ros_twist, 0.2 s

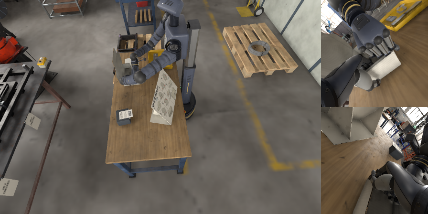R 409 109 56, 3 5 -100, -5 100 5, 0, tips 34 65 101, 21 42 63, 6 40 64, -10 38 59, -22 38 55. L 492 135 41, 0 -14 -99, 4 99 -14, 27, tips 15 -26 124, 21 -68 125, 4 -67 125, -12 -68 122, -28 -70 110. Base. Camera 185 1219 1280, 2 -53 -85, -100 6 -6

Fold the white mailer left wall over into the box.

right_twist: {linear: {x: 0.000, y: 0.000, z: 0.000}, angular: {x: 0.00, y: 0.00, z: 0.00}}
right_gripper: {position: 0.000}
right_thumb: {thumb_x: 0.000, thumb_y: 0.000, thumb_z: 0.000}
right_index: {index_x: 0.000, index_y: 0.000, index_z: 0.000}
right_middle: {middle_x: 0.000, middle_y: 0.000, middle_z: 0.000}
right_ring: {ring_x: 0.000, ring_y: 0.000, ring_z: 0.000}
right_little: {little_x: 0.000, little_y: 0.000, little_z: 0.000}
left_twist: {linear: {x: 0.000, y: 0.000, z: 0.000}, angular: {x: 0.00, y: 0.00, z: 0.00}}
left_gripper: {position: 0.028}
left_thumb: {thumb_x: 0.000, thumb_y: 0.000, thumb_z: 0.000}
left_index: {index_x: 0.000, index_y: 0.000, index_z: 0.000}
left_middle: {middle_x: 0.000, middle_y: 0.000, middle_z: 0.000}
left_ring: {ring_x: 0.000, ring_y: 0.000, ring_z: 0.000}
left_little: {little_x: 0.000, little_y: 0.000, little_z: 0.000}
cmd_vel: {linear: {x: 0.000, y: 0.000}, angular: {z: 0.00}}
